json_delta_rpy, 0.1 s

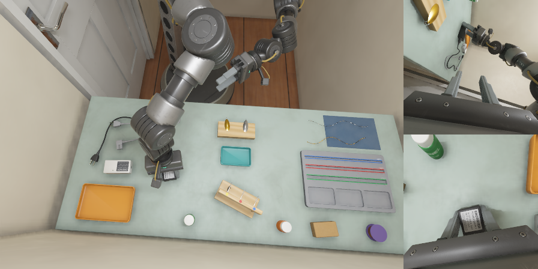R 542 -589 17, 26 -15 -95, -52 -85 0, 45. L 436 -264 134, -9 -99 -14, 3 -14 99, 40. Camera 692 -581 753, -25 23 -94, 66 75 1

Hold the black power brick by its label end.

{"right": {"grip": 0.63}}
